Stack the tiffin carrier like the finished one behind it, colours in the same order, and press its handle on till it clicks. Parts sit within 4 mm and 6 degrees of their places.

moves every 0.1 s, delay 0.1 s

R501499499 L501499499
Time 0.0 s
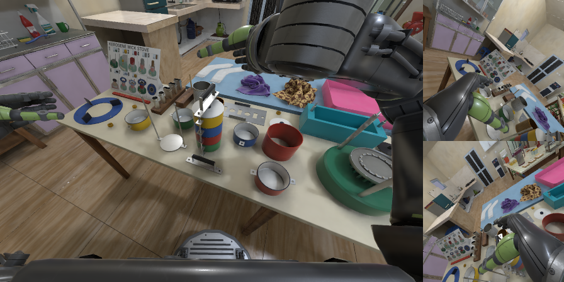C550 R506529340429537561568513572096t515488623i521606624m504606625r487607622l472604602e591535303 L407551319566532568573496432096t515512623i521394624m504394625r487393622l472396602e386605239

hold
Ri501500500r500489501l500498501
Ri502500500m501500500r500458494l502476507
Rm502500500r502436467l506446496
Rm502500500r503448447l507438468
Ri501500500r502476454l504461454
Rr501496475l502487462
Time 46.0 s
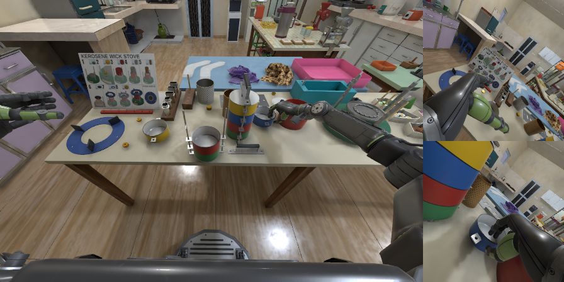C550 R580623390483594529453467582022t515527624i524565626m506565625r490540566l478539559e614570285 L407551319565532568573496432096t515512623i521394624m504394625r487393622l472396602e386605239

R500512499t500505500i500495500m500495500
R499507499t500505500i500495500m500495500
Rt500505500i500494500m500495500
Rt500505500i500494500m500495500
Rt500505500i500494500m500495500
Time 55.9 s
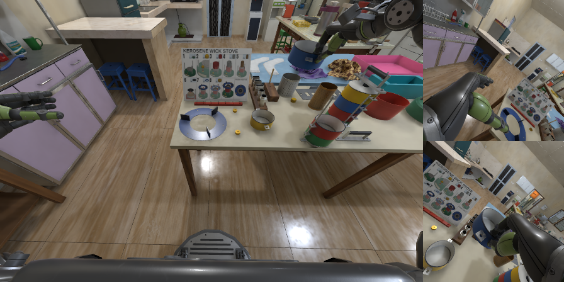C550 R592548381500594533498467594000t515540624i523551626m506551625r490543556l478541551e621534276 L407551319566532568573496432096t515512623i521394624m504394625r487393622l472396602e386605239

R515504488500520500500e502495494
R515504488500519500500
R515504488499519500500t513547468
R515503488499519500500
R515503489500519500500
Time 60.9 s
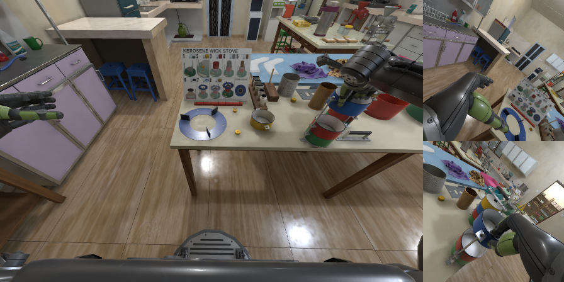C550 R620578360522597510582476553000t515540624i523551626m506551625r490543556l478541551e623540273 L407551319565532568573496432096t515512623i521394624m504394625r487393622l472396602e385605239

hold
Rt512547468i492474485m497474480
R500499500
hold
R500501499
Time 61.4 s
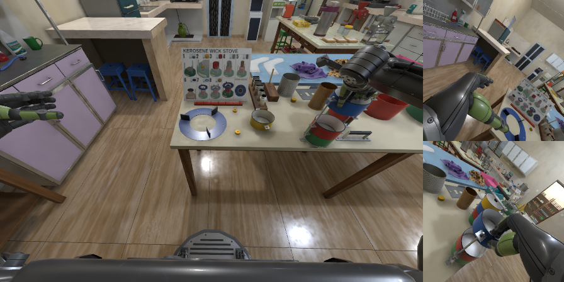C550 R621578361522597510582476553000t515540624i524551626m506551625r490543556l478541551e623540273 L407551319565532568573496432096t515512623i521394624m504394625r487393622l472396602e386605239

R500510499
R500522500
R500530500
R499531500501501499500e500507502
R499529500e499505503
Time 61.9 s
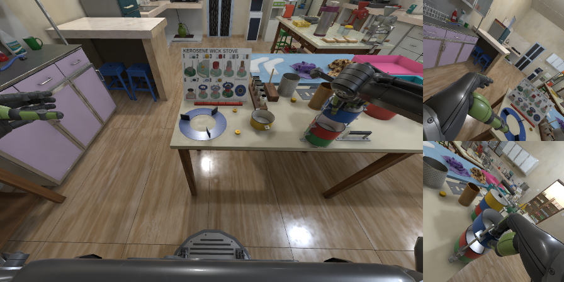C550 R621589361522597510582476552000t515540624i524551626m506551625r490543556l478541551e624543274 L407551319565532568573496432096t515512623i521394624m504394625r487393622l472396602e385605239

R499523499
R500516499
R500509499
R500504499
hold
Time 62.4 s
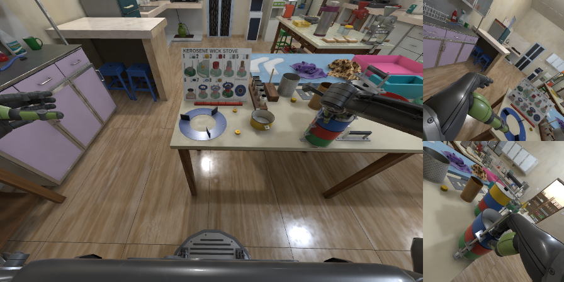C550 R621599361523597511582475552000t515540624i524551626m506551625r490543556l478541551e623546275 L407551319565532568573496432096t515512623i521394624m504394625r487393622l472396602e386605239

hold
R500499499t509537479i494481490m498479486
Rt503514495i498493497m499492496
Rt500499500i500501500m500501500
Rt500497500i500503500m500503500
Rt500496500i500505500m500505500
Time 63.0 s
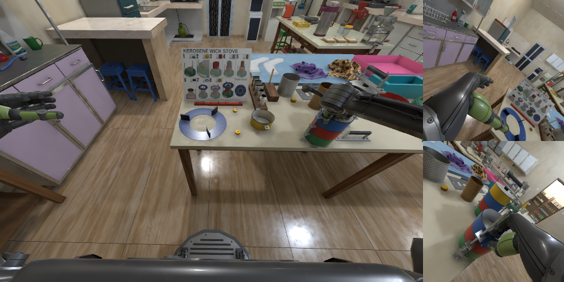C550 R621599361523597511582475552000t515538624i524552626m507553625r490543556l478541551e624546275 L407551319565532568573496432096t515512623i521394624m504394625r487393622l472396602e386605239

Rt500486500i500515499m500515499r500499502l500499501
Rt501486500i500516499m500515500r500498506l501498505
Rt500492500i500511500m500510500r500499505l500499504
Ri499503500r500499503l500499503
Rt500502500m500499500r500500502l500500502
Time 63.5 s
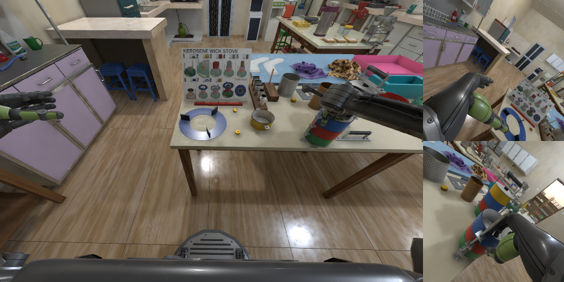C550 R621599360523597511582475552028t515525624i524568625m506568625r490541561l478540555e624546275 L407551319565532568573496432096t515512623i521394624m504394625r487393622l472396602e386605239

Rr500500502
Rr500500502l501500502
R500499500r500500502
Rr500500502l500500502
Rr500500502l500500502
hold
Rr500499501
R500493499t500496500i500504500m500504500
R500482499
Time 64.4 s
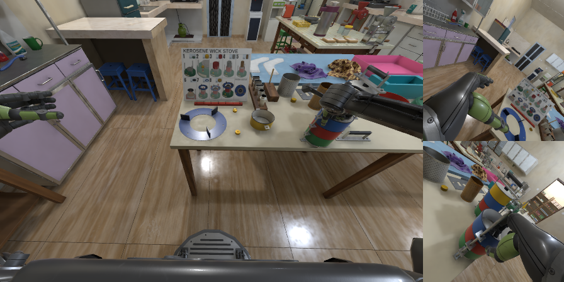C550 R621599361523597511582475552026t515526624i523567625m506567625r490540566l478539559e623546275 L407551319565532568573496432096t515512623i521394624m504394625r487393622l472396602e386605239

R500472499
R500466499
R499460500
R497453500e496483502
R491450502e493480505
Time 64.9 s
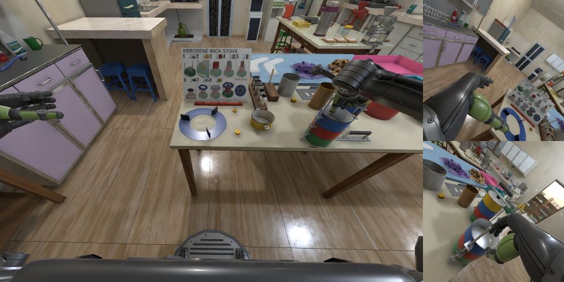C550 R620582361523597511582475552034t515523624i523571625m506571625r490540566l478539559e624542274 L407551319565532568573496432096t515512623i521394624m504394625r487393622l472396602e386605239

R485450505500499500500e489480511
R475458510501499499500e485481516
R466468514501499499500e479482523
R458480517501499498500e475485526
R454493519501499498500e473490527
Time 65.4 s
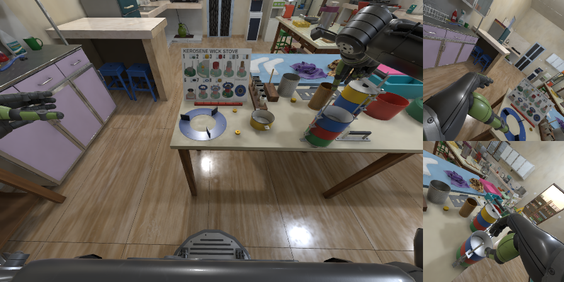C550 R608560366524596512581473552034t515523624i523571625m506571625r490540566l478539559e617532280 L407551319565532568573496432096t515512623i521394624m504394625r487393622l472396602e386605239

R454503520502499499500e472495528
R454510519502499499500e471499527
R455516518502499499500e470503526
R457520518502499499500e469505525
R459523517502499499500
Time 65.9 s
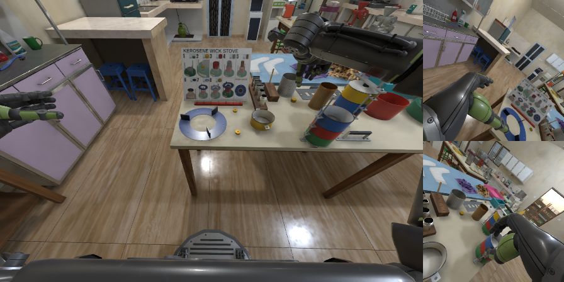C550 R583565377526595516579469553034t515523624i523571625m506571625r490540566l478539559e601529295 L407551319565532568573496432096t515512623i521394624m504394625r487393622l472396602e386605239

R462527515501499499500
R466532514501499499500
R470534512502499499500
R475538510
R481540508501499500500e481520511
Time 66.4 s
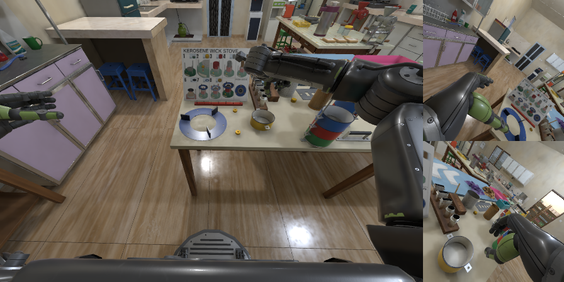C550 R564582385528594518577466553034t515523624i523571625m506571625r490540566l478539559e585537306 L407551319565532568573496432096t515512623i521394624m504394625r487393622l472396602e386605239

R486541506e485521508
R490542504e486521507
R494543502
R497542501
R499537500
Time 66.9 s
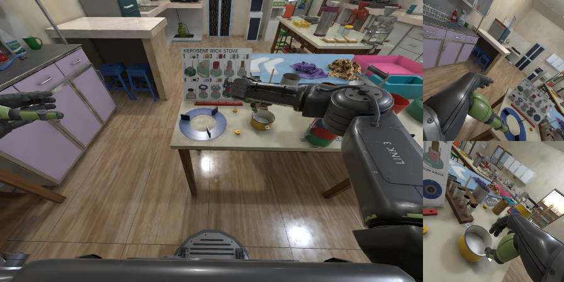C550 R557605388528594519577466554034t515523624i523571625m506571625r490540566l478539559e577548311 L407551318566532568573496432096t515512623i521394624m504394625r487393622l472396602e386605239

R500529499
R501518499501500500500
R501508499
R501502499
hold
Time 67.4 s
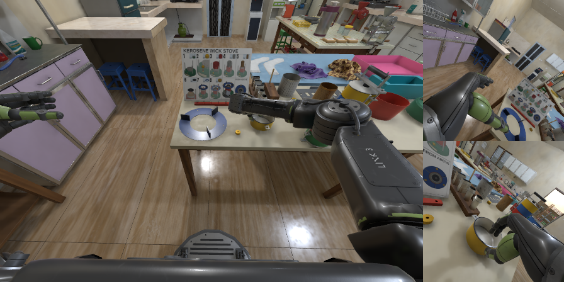C550 R557617388528594520577465554034t515523624i523571625m506571625r490540566l478539559e574557312 L407551318566532568573496432096t515512623i521394624m504394625r487393622l472396602e386605239

R501499499
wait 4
R502499499
hold
hold
hold
R501506499t500506500i500496500m500496500
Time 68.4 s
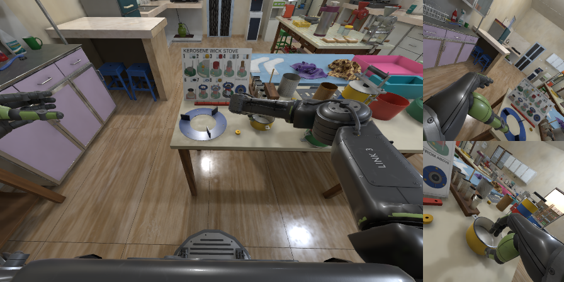C550 R557617388528594520577465554034t515523624i523571625m506571625r490540566l478539559e575557312 L407551318566532568573496432096t515512623i521394624m504394625r487393622l472396602e386605239

R502512500
R501515500i500496500m500496500e496506500
R501515500t500504500i500496500m500496500e493506502
R500514499t500504500i500496500m500496500
R501512499i500496500m500496500
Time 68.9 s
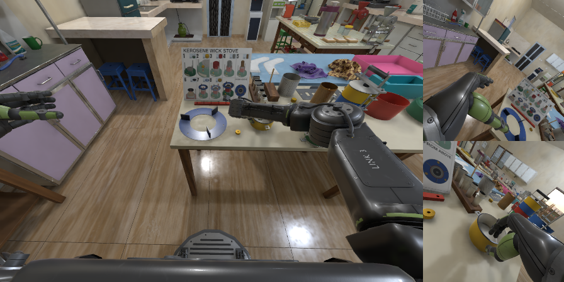C550 R557623388529594519577465554023t515529624i523567625m506567625r490540566l478539559e573560312 L407551318566532568573496432096t515512623i521394624m504394625r487393622l472396602e386605239

R501507499t500504500i500496500m500496500
Rt500504500i500496500m500496500
Rt500504500i500496500m500495500
Rt500504500i500496500m500495500
Rt500504500i500496500m500495500
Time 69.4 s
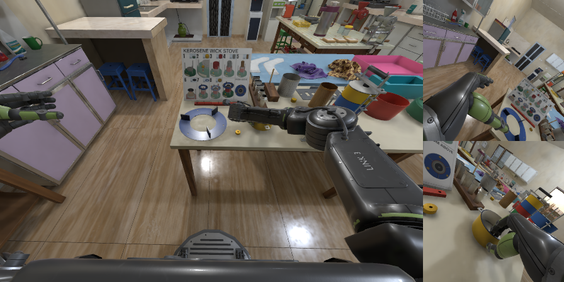C550 R557627388528594520577465554011t515534624i523560625m506560625r490540566l478539559e572562312 L407551318566532568573496432096t515512623i521394624m504394625r487393622l472396602e386605239

Rt500504500i500495500m500495500
Rt500504500i500495500m500495500
Rt500504500i500495500m500499500
Rt500501500m500499500
Rt502520492i498491496m499490495r500500499l501500499
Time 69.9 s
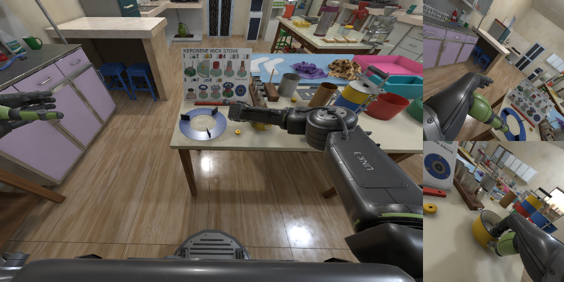C550 R557626388528594520577465554002t515538625i524555626m507555626r490540566l478539559e572562312 L407551318566532568573496432096t515512623i521394624m504394625r487393622l472396602e386605239

Rt505537479i496482491m498481489r500500497l501500497
Rt508548466i494476486m497475483
Rt508545468i495476486r500500497
R501498499t508544468i495474485m497475483r500500497l501500498
Rt508544469l501501498
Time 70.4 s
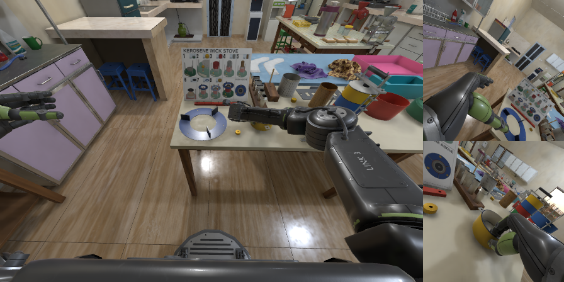C550 R557627388528594519577466554000t515543623i523554625m507554625r490540562l479540556e572562312 L407551318566532568573496432096t515512623i521394624m504394625r487393622l472396602e386605239

R501497499r500500497l500501498
R501492499r500501497l500500498
R501487499
R501489499r500501497l500501498
R501494500
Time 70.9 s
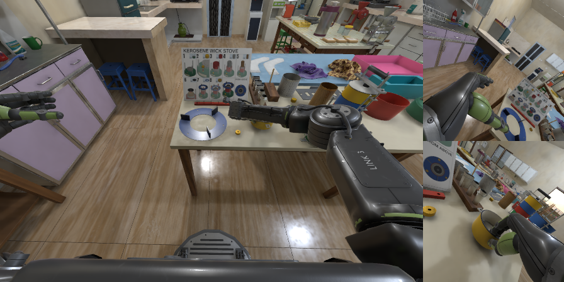C550 R557624388528594519577466554000t516543623i524554625m507554625r490541559l479540553e573561312 L407551318566532568573496432096t515512623i521394624m504394625r487393622l472396602e386605239

hold
Rr500501499l500501498
hold
hold
R500484498r499502499
R501468498
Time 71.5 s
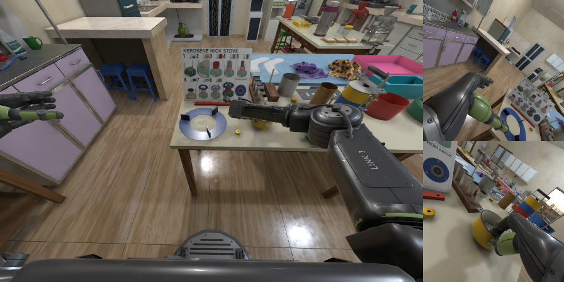C550 R557623388528594519577466554000t515543623i524554625m507554625r490542556l478542551e573560312 L407551318566532568573496432096t515512623i521394624m504394625r487393622l472396602e386605239

R501454499e507474500
R501447499e505471499
R501443499500500499500e505470497
R501444498e504472496
R503443498500498500500e506471495
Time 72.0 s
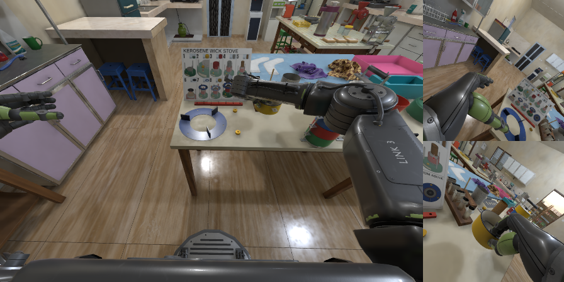C550 R557597388529594519577465554000t516543623i524554625m507554625r490543556l478542550e577547311 L407551318566532568573496432096t515512623i521394624m504394625r487393622l472396602e386605239

R506443497500497500500e509471492
R511444495500496500500e513472490
R514445493500493500500e519473486
R520447491501490499500e526475482
R525451488501487499500e534480477
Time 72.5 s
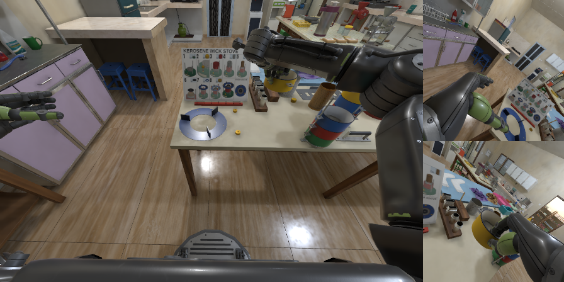C550 R562567386527594522572466561000t516543623i524554625m507554625r490543556l478542550e583532306 L407551318566532568573496432096t515512623i521394624m504394625r487393622l472396602e386605239

R532458486501484500500e542486471
R537465485501482500500e546493467
R538476484500481500500e545501465
R538483484500481500500e543507463
R538490484501481500500t507543470m497474482e540513462
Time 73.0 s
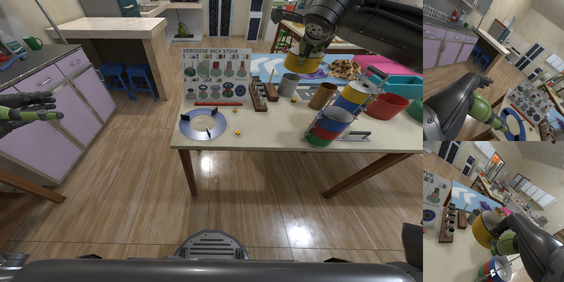C550 R579549380518594529549466580000t516543623i524554625m507554625r490543556l478542550e605526290 L407551319566532568573496432096t515512623i521394624m504394625r487393622l472396602e386605239

R537493484501481500500e536516462
R538497484501481500500e531518463
R538498485500481500500e526518465
R537499485500481500500e521517468
R538499485500481500500
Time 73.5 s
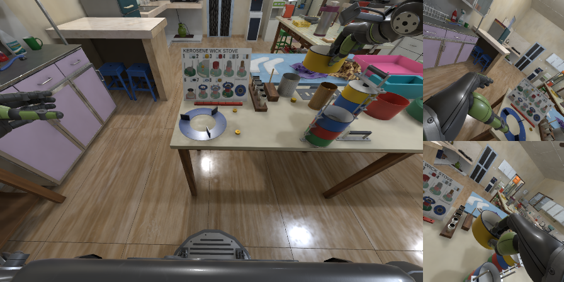C550 R599547372506594534518466592000t515542623i524554625m506554625r490543556l478542550e624534270 L407551319566532568573496432096t515512623i521394624m504394625r487393622l472396602e385605240

R538499485501481500500
R538499485501480500500
R537499485500480499500
R537499485500481499500
R536499486501481500500
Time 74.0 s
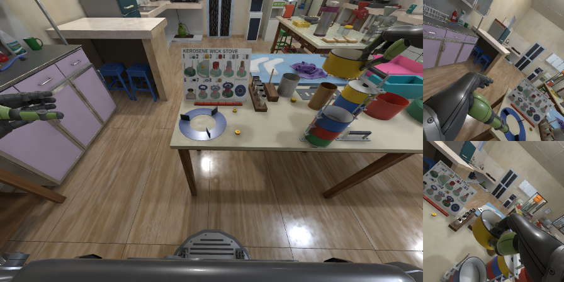C550 R619547364494594534484466593000t515542623i524554625m506554625r490543556l478542550e630541258 L407551319565532568573496432096t515512623i521394624m504394625r487393622l472396602e385605240

R537500486501480500500
R535504487500480500500
R532509488500482500500
R525521490501486499500
R518530493501490499500
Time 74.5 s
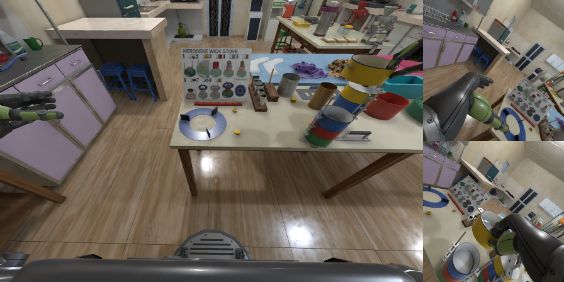C550 R638551357481594530454465582000t515542623i524554625m506554625r490543556l478542550e628542263 L407551319565532568573496432096t515512623i521394624m504394625r487393622l472396602e385605239

R510530496e501506501
R504524498500498500500
R500513498
R499504499
hold
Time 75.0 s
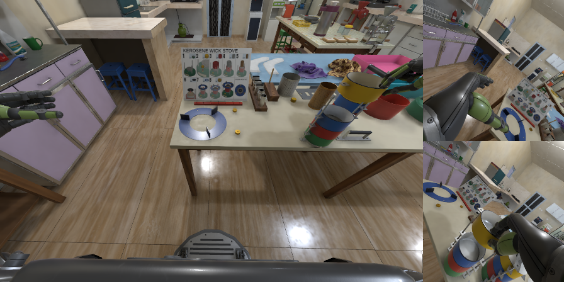C550 R642563355480594529448465578000t515542623i524554625m506554625r490543556l478542550e628545264 L407550319565532568573496432096t515512623i521394624m504394625r487393622l472396602e385604240

hold
hold
Rt508543471i493473485
R498498500
R497498500
hold
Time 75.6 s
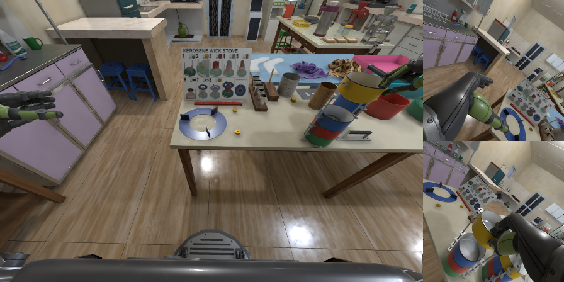C550 R641563355480594529448465578000t515542623i524554625m506554625r490543556l478542550e628545264 L407550319565532568573496432096t515512623i521394624m504394625r487393622l472396602e385604240

hold
hold
R499506500500499500500
R499514501500498500500
R499519502
R499519501
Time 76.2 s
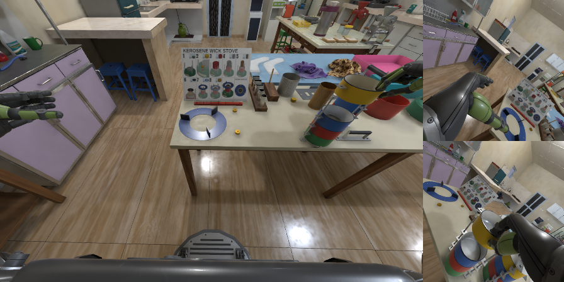C550 R641566356479594528447465578000t515542623i524554625m506554625r490543556l478542550e628546264 L407550319565532568573496432096t515512623i521394624m504394625r487393622l472396602e385605240

R499516499
R499511498
R500508499
R499507500
R499506500
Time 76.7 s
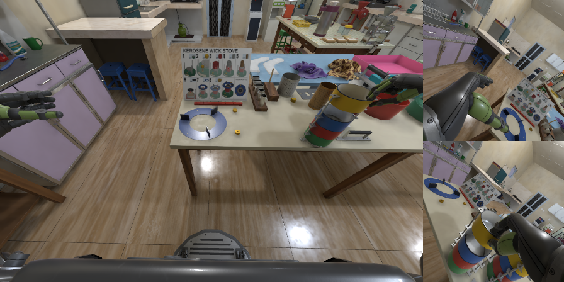C550 R641575356479594528447465577000t515542623i524554625m506554625r490543556l478542550e629549263 L407550319565532568573496432096t515512623i521394624m504394625r487393622l472396602e385604240

R499505499
R499502499
R499500500
hold
hold
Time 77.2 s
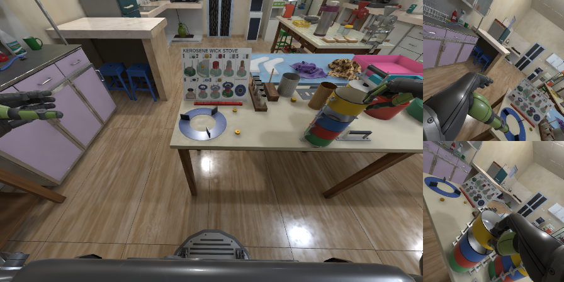C550 R641578356479594528447465577000t515542623i524554625m506554625r490543556l478542550e629550262 L407550319565532568573496432096t515512623i521394624m504394625r487393622l472396602e385604240

hold
R500507499t507542471i493473483m497474481
R500515499
R500516499
R499511499
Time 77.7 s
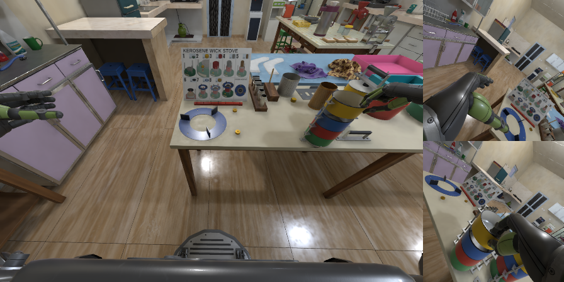C550 R641583356479594528447465577000t515542623i524553625m507553625r490543556l478542550e630551262 L407550319565532568573496432096t515512623i521394624m504394625r487393622l472396602e385604240

R499507500
R499505500
R499502500
R499500499
hold
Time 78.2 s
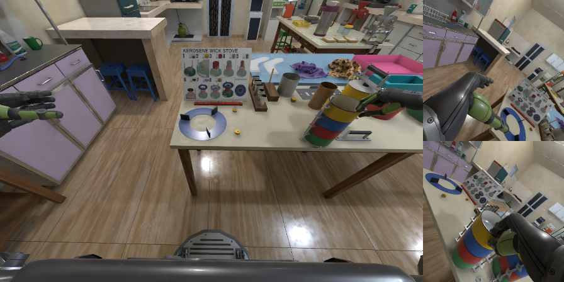C550 R641586356479594528447465577000t515542623i524553625m507553625r490543556l478542550e630553262 L407550319565532568573496432096t515512623i521394624m504394625r487393622l472396602e385604240

hold
hold
Rt503524489i497486493m498486492
Rt500499500i500499500m500499500
R499499500500500500500t500498500i500502500m500502500
Rt499497500i499504500m498504500
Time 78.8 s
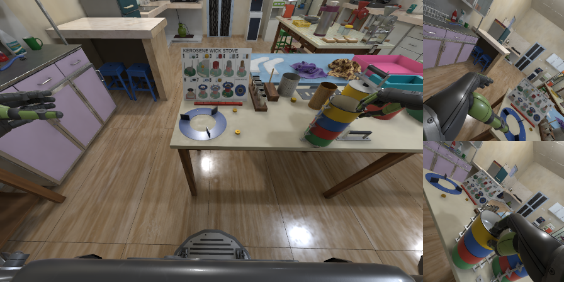C550 R641586356479594528447465577000t516540624i525554625m509554626r490543556l478542550e630553261 L407550319565532568573496432096t515512623i521394624m504394625r487393622l472396602e385604240

Rt499491500i499510499m499510499r500499502l500499501
Rt499478500i501521499m498522499r501496504l501498505
Rt499480500i500517500m499518500r500499505l500498504
Rt500488500m499510500r500499503l501498506
Rr500501505
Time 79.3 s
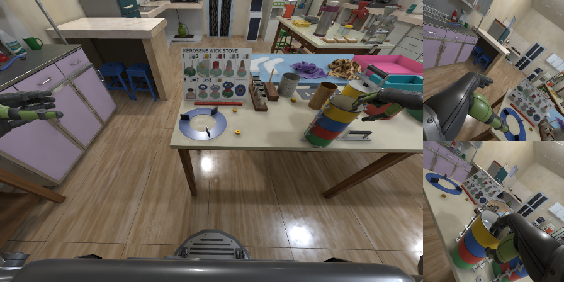C550 R641587356479594528447465577040t515520624i524574625m506575625r490541560l478540554e630553262 L407550319565532568573496432096t515512623i521394624m504394625r487393622l472396602e385605240

Ri499500500l501499504
hold
Rr500500502
Rl500500501
hold
Rr500499501
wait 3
R499492499
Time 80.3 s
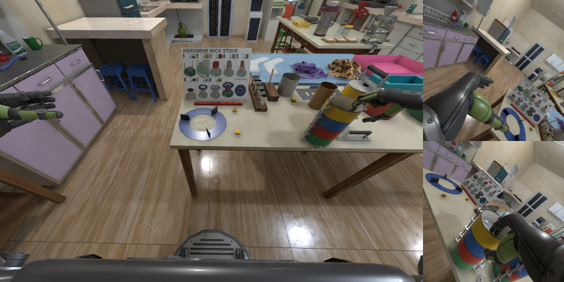C550 R641587356479594528447465577041t515519624i523575625m506575625r490540566l479539560e630553262 L407550319565532568573496432096t515512623i521394624m504394625r487393622l472396602e385604240

R499480499
R500469499
R499463500e497485504
R499457500
R499452499
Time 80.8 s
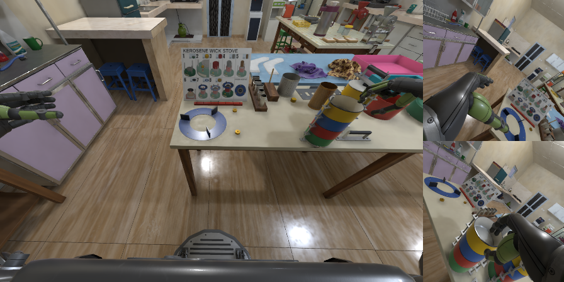C550 R641576356479594528447465577041t515519624i523575625m506575625r490540566l479539560e629549263 L407550319565532568573496432096t515512623i521394624m504394625r487393622l472396602e385605240

R499454499
R499462499
R499476499
hold
R500497500
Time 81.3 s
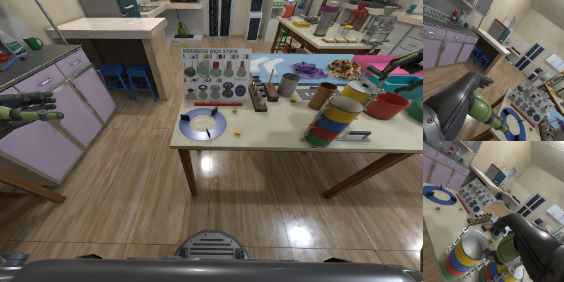C550 R641555356479594528447465577041t515519624i523575625m506575625r490540566l479539560e626541268 L407551319565532568573496432096t515512623i521394624m504394625r487393622l472396602e386605239

hold
R499499500
hold
hold
B502497500
B504491500
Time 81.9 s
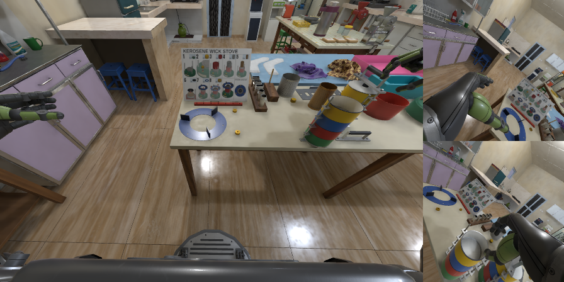C550 R641555356479594528447465577041t515519624i523575625m506575625r490540566l479539560e626541268 L407551319565532568573496432096t515512623i521394624m504394625r487393622l472396602e386605239

B507485500
B511479500
B514473500
B516468500
B519463499
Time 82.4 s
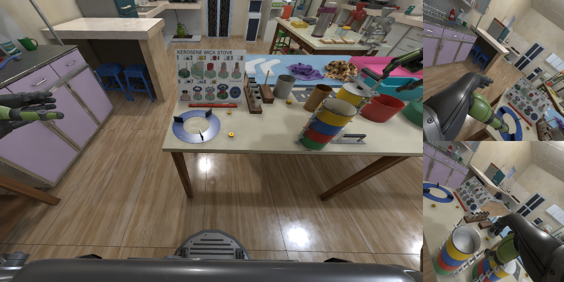C550 R641555356480594528447465577041t515519624i523575625m506575625r490540566l479539560e625541268 L407551319566532568573496432096t515512623i521394624m504394625r487393622l472396602e384605239

B521458499
B523453500
B526449500
B528446499
B529443499
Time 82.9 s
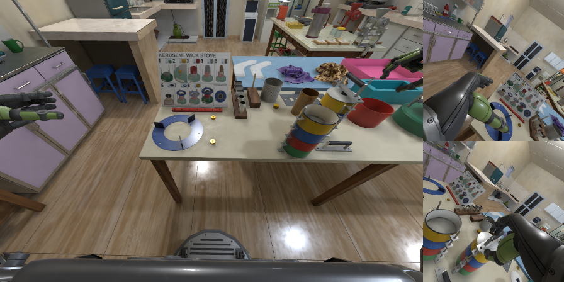C550 R641555356480594528447465577041t515519624i523575625m506575625r490540566l479539560e624541267 L407551319566532568573496432096t515512623i521394624m504394625r487393622l472396602e383605238

B530440500
B531438500
B532436499
B532435499
B533435500
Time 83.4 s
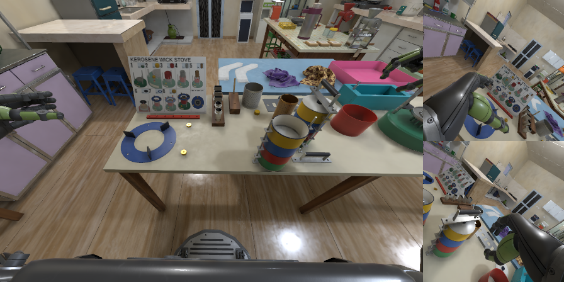C550 R641555356479594528447465577041t515519624i523575625m506575625r490540566l479539560e623541267 L407551319566532568573496432096t515512623i521394624m504394625r487393622l472396602e382605238

B533436500
B532436499
B531438499
B530440500
B529442500
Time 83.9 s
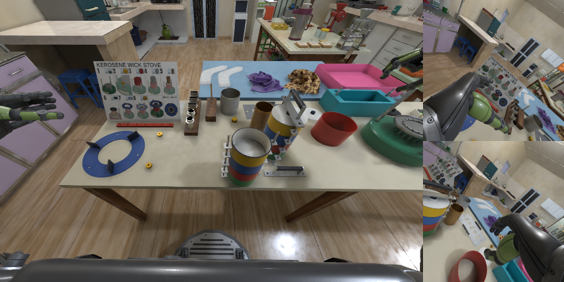C550 R641555356479594528447465577041t515519624i523575625m506575625r490540566l479539560e622541267 L407551319565532568573496432096t515512623i521394624m504394625r487393622l472396602e382605238

B528445499
B526449499
B524453500
B521458500
B519462500
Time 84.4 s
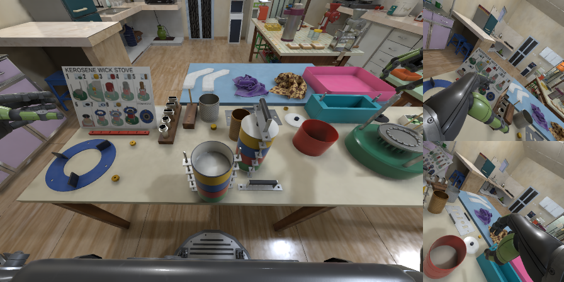C550 R641555356479594528447465577041t515519624i523575625m506575625r490540566l479539560e623541267 L406551319565532568573496432096t515512623i521394624m504394625r487393622l472396602e383605238

B516468500
B514473500
B511479499
B508485499
B504491500
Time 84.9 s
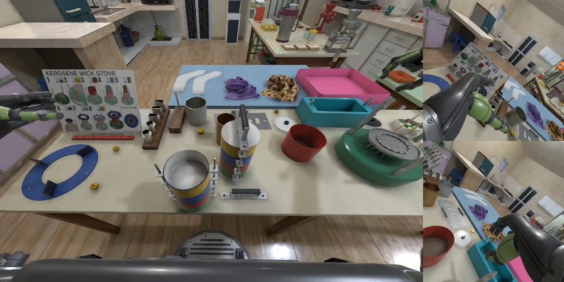C550 R641555356479594528447465577041t515519624i523575625m506575625r490540566l479539560e625541267 L406551318565532568573496432096t515512623i521394624m504394625r487393622l472396602e384605238

hold
hold
hold
hold
hold
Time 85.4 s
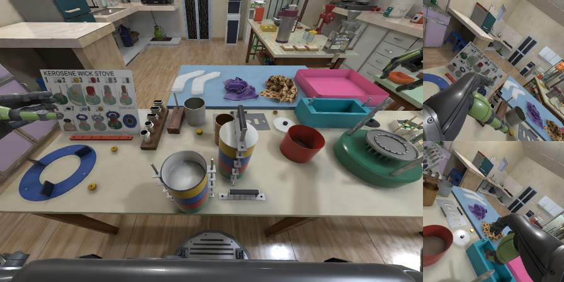C550 R641555356479594528447465577041t515519624i523575625m506575625r490540566l479539560e626541268 L407551319566532568573496432096t515512623i521394624m504394625r487393622l472396602e386605240

hold
hold
hold
R498500500500501500500
R495506504499505499500
